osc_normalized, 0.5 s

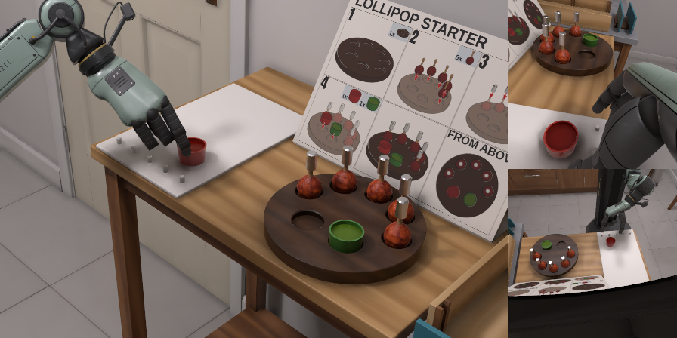R 423 -350 916, 38 -22 -90, -50 -86 0, 53, tips 19 7 149, 19 105 150, 7 53 90, -14 49 80. Camera -548 -942 1602, 76 34 -56, 42 -91 2

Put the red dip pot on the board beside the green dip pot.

[0.064, -0.033, -0.064, 0.000, 0.000, 0.000, 0.15, 0.000, 0.025, 0.000, 0.000, -0.020, 0.000, 0.000, 0.000, 0.000, 0.000, 0.000, 0.000]
